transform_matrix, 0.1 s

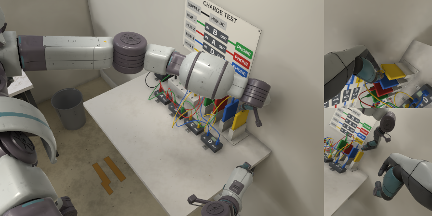R 642 -388 951, 54 20 -82, 78 26 58, 10, tips 24 37 133, 26 80 136, 8 54 93. L 863 -152 1004, -4 57 -82, -99 7 10, 0, tips 27 -45 153, 24 -73 154, 9 -54 83. Base. Camera 134 -687 1882, 36 58 -73, 85 -53 0
right matrix: -0.326 0.775 0.541 0.642 0.945 0.259 0.198 -0.388 0.013 0.576 -0.817 0.951; gripper: 0.010; thumb: 0.024 0.037 0.133; index: 0.026 0.080 0.136; middle: 0.008 0.054 0.093
left matrix: -0.115 -0.993 -0.039 0.863 -0.816 0.072 0.574 -0.152 -0.567 0.098 -0.818 1.004; gripper: 0.000; thumb: 0.027 -0.045 0.153; index: 0.024 -0.073 0.154; middle: 0.009 -0.054 0.083
base: 0.000 0.000 0.000

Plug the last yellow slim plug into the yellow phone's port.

right matrix: -0.325 0.775 0.541 0.643 0.945 0.259 0.198 -0.388 0.013 0.576 -0.817 0.951; thumb: 0.024 0.036 0.133; index: 0.026 0.080 0.135
left matrix: -0.086 -0.994 -0.074 0.866 -0.822 0.029 0.569 -0.152 -0.564 0.110 -0.819 1.001; thumb: 0.028 -0.060 0.148; index: 0.027 -0.058 0.149
